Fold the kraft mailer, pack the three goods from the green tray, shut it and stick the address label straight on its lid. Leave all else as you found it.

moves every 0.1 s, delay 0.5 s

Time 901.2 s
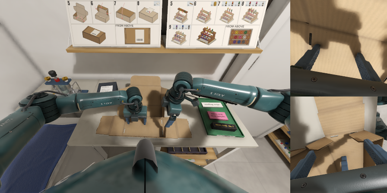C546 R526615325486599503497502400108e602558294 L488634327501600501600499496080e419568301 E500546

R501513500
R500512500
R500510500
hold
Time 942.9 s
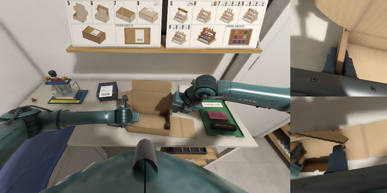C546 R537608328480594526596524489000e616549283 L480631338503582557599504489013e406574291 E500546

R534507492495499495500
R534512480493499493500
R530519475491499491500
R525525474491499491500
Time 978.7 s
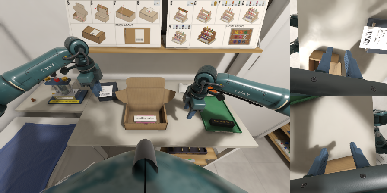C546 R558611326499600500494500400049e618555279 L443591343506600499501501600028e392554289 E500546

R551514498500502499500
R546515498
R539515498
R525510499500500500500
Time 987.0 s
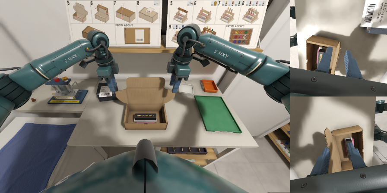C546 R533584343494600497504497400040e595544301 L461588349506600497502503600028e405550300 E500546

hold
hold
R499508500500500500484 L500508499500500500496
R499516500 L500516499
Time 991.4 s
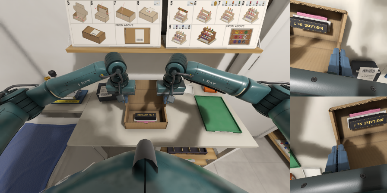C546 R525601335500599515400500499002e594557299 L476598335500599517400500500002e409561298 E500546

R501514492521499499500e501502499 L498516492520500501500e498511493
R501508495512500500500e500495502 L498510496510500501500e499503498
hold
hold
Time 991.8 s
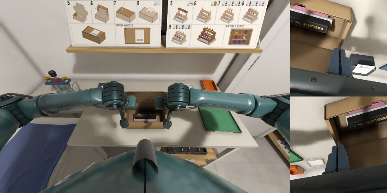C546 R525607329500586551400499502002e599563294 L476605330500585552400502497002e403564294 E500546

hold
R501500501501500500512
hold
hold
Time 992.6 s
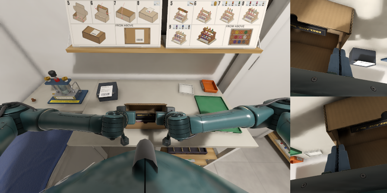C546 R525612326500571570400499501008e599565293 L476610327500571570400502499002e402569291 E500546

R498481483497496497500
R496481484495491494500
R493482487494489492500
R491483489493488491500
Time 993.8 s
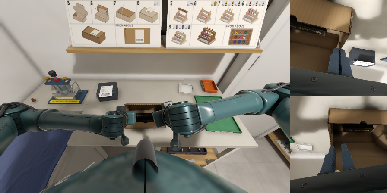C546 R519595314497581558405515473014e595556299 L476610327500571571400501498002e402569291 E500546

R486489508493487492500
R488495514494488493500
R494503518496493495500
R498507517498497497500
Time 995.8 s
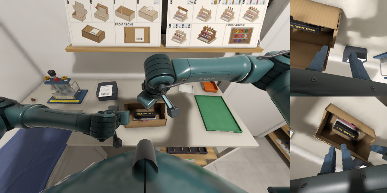C546 R508585320500593538429527434014e582538307 L467603322497574567400500496053e397563290 E500546

L529509534484500500500
L535514530485500500500
L538517526487500499500
L540520522488500500500
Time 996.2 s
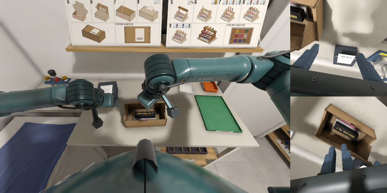C546 R508585320500593538429527435014e582538307 L455596331498586550400500496089e384551282 E500546

L542524518488500500500
L542526515490500500500
L541527512491500500500
L538530509491500500500
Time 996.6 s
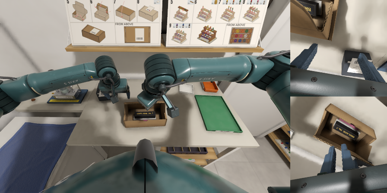C546 R508584320500593538429527435014e582538307 L470601347499597526400500496090e404552299 E500546

L532532505491499500500
L522530500491499500500
L513524497492500500500
L505513498495500500500
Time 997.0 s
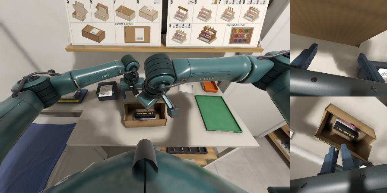C546 R508584320500593538429527435014e582538307 L486610353500599511400500496090e422555305 E500546

hold
hold
hold
hold
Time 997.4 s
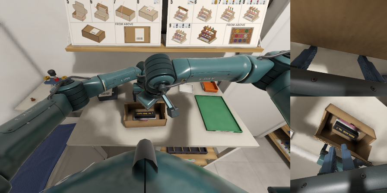C546 R508584320500593538429526435014e582538307 L498623355500600496400500495090e442560307 E500546

hold
L499501500
hold
hold
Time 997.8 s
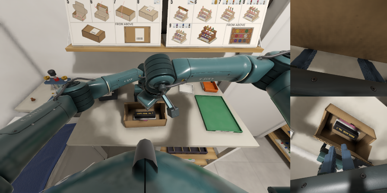C546 R508584320500593538429527435014e582538307 L499625355500600493400500495090e446561307 E500546

R501506500501497500500 L500501497
R502511498503494500500 L499502495500499500500
R502515497504496500500
R501518497504499500500
R501523497505500500500
R501527498507500500500
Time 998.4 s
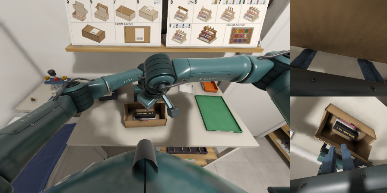C546 R508584320500593538429527435014e582538307 L499625355500600493400500495090e446561307 E500546

R501527500508500500500
R500526502509500500500
R500525505507500501500
R500524506
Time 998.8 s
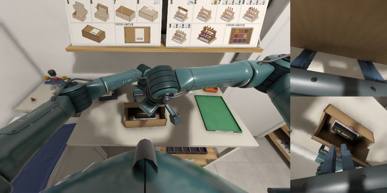C546 R508590317498590543433530433013e583541306 L498625355500600495400500494090e444561307 E500546

R500524507496500500500
R500523507492500499500
R500515504493500499500
R501505501497500500500
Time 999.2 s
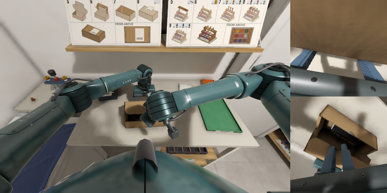C546 R508599317498585552433537436013e582546306 L498625354500600494400500494090e444562307 E500546

hold
R500501501
hold
R500502500498500500500
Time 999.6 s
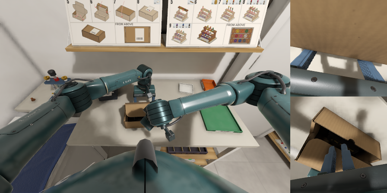C546 R508609319497587549433535435014e583551305 L498625354500600493400500494090e444562307 E500546

R500506498494499500500
R500510497489499499500
R500512498487500499500
R500513499487500499500
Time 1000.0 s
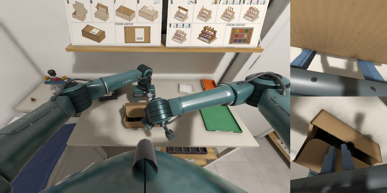C546 R508610319497588547433533434014e583552305 L498625354500600493400500494090e444562307 E500546

R500514499488500500500
R500513499490500500500
R500507500494500500500
hold
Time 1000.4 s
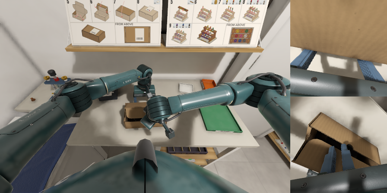C546 R508613318498592539434528431014e584552305 L498625354500600493400500494090e444562307 E500546

hold
R500502499e499497501 L499484502503500498460
R500502498 L496468503505500496460
R500502497 L488461495501500493460
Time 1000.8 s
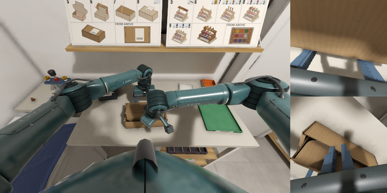C546 R508618318498597523434516427014e584555304 L498625354500600493400500494090e444562307 E500546

L483463482495500491460
L480472472489501490460
R500502500 L481483466486502490460
L481496464485503491461
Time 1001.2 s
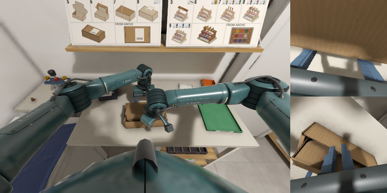C546 R508618318498598521434515427014e583554304 L498623354501600495400501494089e442561307 E500546

R501501499 L483504465486503492500
R506498495 L489510474490502494500
R512495490 L494513484495501497500
R519489490 L498514491498500499500
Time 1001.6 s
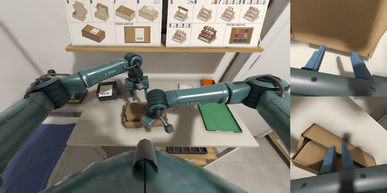C546 R508618317498598521434515427014e584554305 L492607347513599490401513494053e426557306 E500546

R525486492 L500515494
R525486495 L500515497
R523488498 L500514497
R520489500 L500514498
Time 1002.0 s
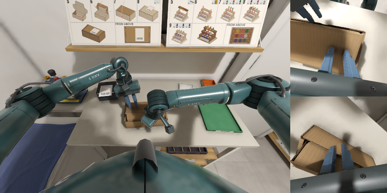C546 R510618316499598521434515427014e585553304 L485608333524593472403523494017e415562301 E500546

R517490501 L500512499
R510494501 L500509499
hold
R500500501
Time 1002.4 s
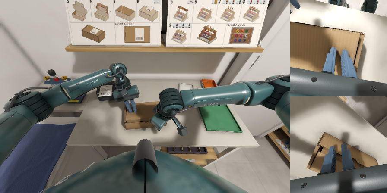C546 R519613312498598521434514427014e595550300 L484613331525592471403525494014e413565299 E500546

hold
L500506499499500501511
L500497499
L499485500500501501500
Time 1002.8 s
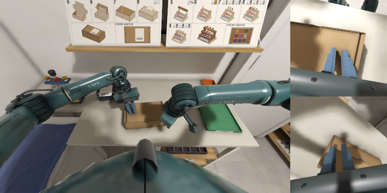C546 R526609313498598521434514427014e602547296 L484615330525592471403525494014e413566299 E500546

L493477503505506502500
L487476505509512504500
L483483507512516505500
L481489508514518506500
L479493508515519507500
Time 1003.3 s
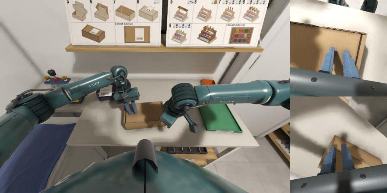C546 R526608313498598521434514427014e602547296 L484615330524592470403524494024e413566299 E500546

L479494508515519507500
L479496508515519507500
L479497509515519507500
L478499509515519507500
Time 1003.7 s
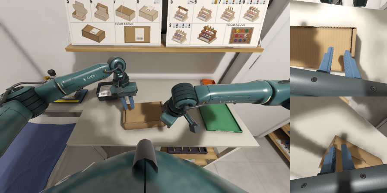C546 R526608313498598521434514427014e602547296 L479605332516597479402518512024e411560300 E500546

L478500510515518507500
L479501510514518507500
L479501510514519507500
L479502510515519507500
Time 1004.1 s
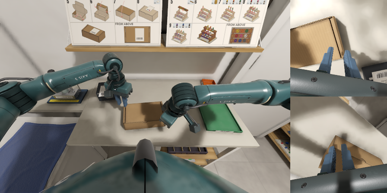C546 R526608313498598521434514427014e602547296 L470603335502600499409502541024e405555298 E500546

L479504510515518507500
L479505510515519507500
L480505510514519506500
L481507511514519507500
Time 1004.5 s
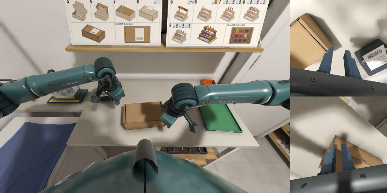C546 R526608313498598521434514427014e602547296 L461602339494597523425480563024e398552294 E500546

L481508512515519507500
L482510513515519506500
L484512513514518506500e486500479
L487517515510512505500e493502489
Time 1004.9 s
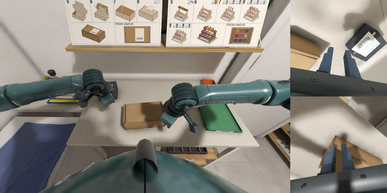C546 R526608313498598521434514427014e602547296 L452604343493588546449457575024e388552286 E500546

L490520516506507502500
L495514511
L498505503
hold
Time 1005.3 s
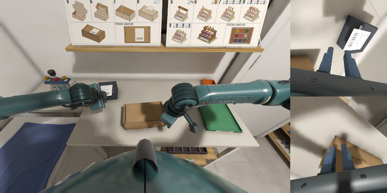C546 R526608313498598521434514427014e602547296 L444607349501575566477436574024e380552276 E500546

hold
hold
hold
L500499500
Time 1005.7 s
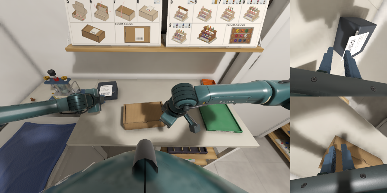C546 R526609313498598521434514427014e602547296 L439614354507568573489428569024e378554273 E500546

L501499501
hold
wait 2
L499502510
L498503519500501501500
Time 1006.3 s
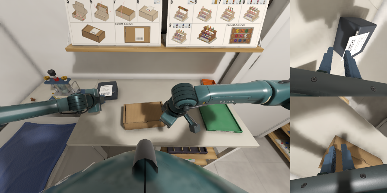C546 R526609313498598521434514427014e602547296 L439614354507568573489428569024e378554273 E500546

L498502522
L498500519500501500500
L498497514
L498495509
L500496505
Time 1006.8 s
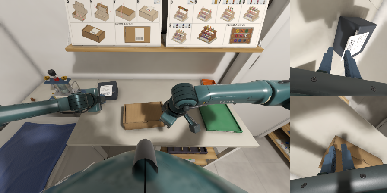C546 R526608313498598521434514427014e602547296 L439614356507568573489428569024e379554274 E500546

hold
hold
L500499501501500500475
hold
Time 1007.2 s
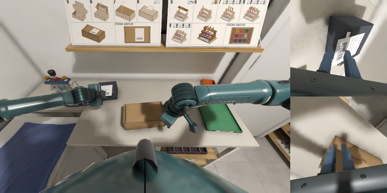C546 R526609313498598521434514427014e602547296 L438614364507569572490428569024e382554277 E500546

hold
hold
hold
L500508499498500500500
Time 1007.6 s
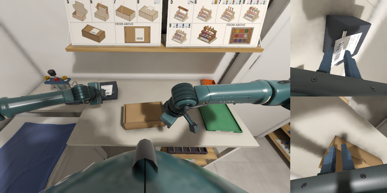C546 R526609313498598521434514427014e602547296 L438613365507569572490428569025e382554278 E500546

hold
hold
L500500501
L500491503
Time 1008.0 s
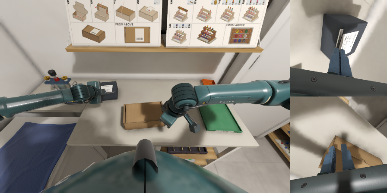C546 R526608313498598521434515427014e602547297 L438611366507567574490427567000e381553278 E500546

L500483504
L499479505e499487502
L499481503
L500481501
L500489499
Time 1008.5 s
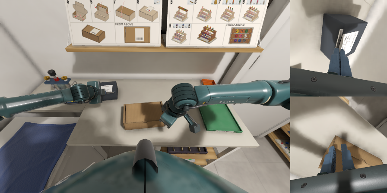C546 R526609313498598521434514427014e602547296 L438611366507568573490427568000e381553278 E500546

hold
L500500500
hold
R500498500500501500522 L503498499
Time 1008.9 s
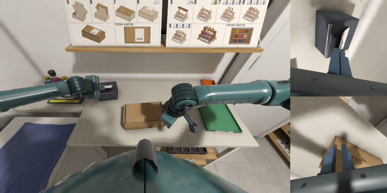C546 R526609313498598521434514427014e602547296 L438603367507568573490428569000e381549278 E500546

R499488502499505500500 L516490490501500500500
R498479505497509501500 L532483481502501500500
R499479513496513501500 L542485476503501500500
R500485522495516501500 L546490475503501501500
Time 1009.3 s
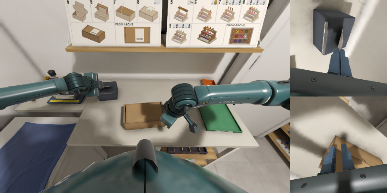C546 R526609313498598521434514427014e602547296 L438600367507568573490428569000e381548278 E500546

R501491527495517502500 L546496476503501501500e521507522
R501495529496517502500 L547498477504501501500e526508525
R501499529496517502500 L547499476504501500500e530510525
R502502529496517501500 L547501476503501500500
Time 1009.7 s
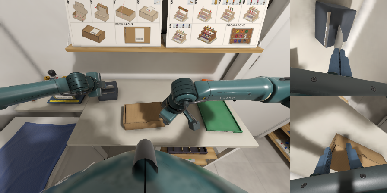C546 R526603314500598518427512433036e600545298 L447595361508567574491426567000e383548281 E500546

R503505529495517501500 L547502476504501501500
R502508528495517502500 L547503476504501501500
R502511527496517502500 L548505476504501500500e548510522
R503514524497515501500 L545507477503500500500e551499522
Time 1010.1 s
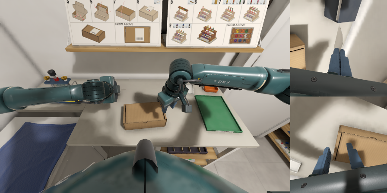C546 R526599325501599512413507451036e598544299 L465593352508563577492423564000e390550288 E500546

R503515519498509501500 L537511481502500501500e547496517
R502514513 L527513487e536498510
R500508507 L514509493e518498505
R500503502 L504503497
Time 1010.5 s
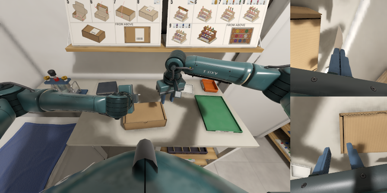C546 R527601337501600503403502475036e593545302 L486594341509559580493420559000e407557299 E500546

hold
hold
L498505498e499496501
L496511495500501500500e500492502
